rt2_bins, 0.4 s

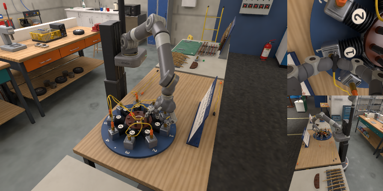R 460 -533 965, -4 1 -100, -92 39 4, 7, tips 0 -17 158, 30 104 171, 0 14 160, -30 95 176. Base. Camera 570 -1275 1644, -25 79 -56, 96 29 0

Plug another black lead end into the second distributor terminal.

0 128 126 121 127 125 131 255 128 128 128 128 128 128 128 128 128 128 128 128 128 128 128
